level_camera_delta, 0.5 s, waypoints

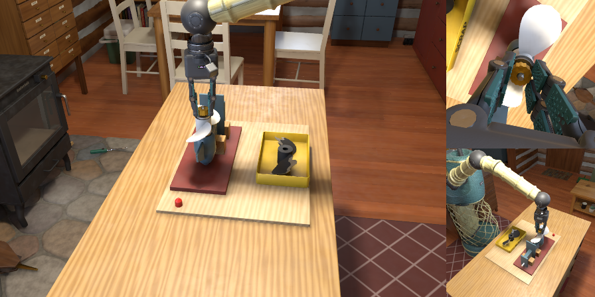R -62 512 1003, -1 100 -1, -100 -1 -8, 26. Camera 720, -1 54 84, 100 2 0

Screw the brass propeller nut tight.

R500500500500627498474
